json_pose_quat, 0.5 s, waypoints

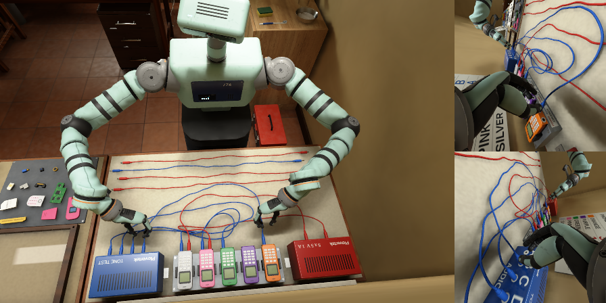R 588 -274 87, 46 -1 -89, 3 100 1, 18, tips 13 24 104, 20 55 106, 5 55 105. L 585 134 90, 46 1 -89, -3 100 -1, 19, tips 13 -23 104, 20 -55 105, 6 -55 105. Base. Camera 777 -40 892, -51 7 -86, 8 100 4
{"right": {"position": [0.588, -0.274, 0.087], "rotation": [0.237, 0.015, 0.971, 0.001], "gripper": 0.018, "thumb": [0.013, 0.024, 0.104], "index": [0.020, 0.055, 0.106], "middle": [0.005, 0.055, 0.105]}, "left": {"position": [0.585, 0.134, 0.090], "rotation": [0.239, -0.017, 0.971, 0.000], "gripper": 0.019, "thumb": [0.013, -0.023, 0.104], "index": [0.020, -0.055, 0.105], "middle": [0.006, -0.055, 0.105]}, "base": [0.000, 0.000, 0.000]}

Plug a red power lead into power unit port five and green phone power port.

{"right": {"position": [0.517, -0.320, 0.093], "rotation": [0.022, 0.217, 0.976, 0.002]}, "left": {"position": [0.514, 0.212, 0.095], "rotation": [0.026, -0.223, 0.975, 0.000], "thumb": [0.013, -0.024, 0.104], "index": [0.020, -0.056, 0.105]}}
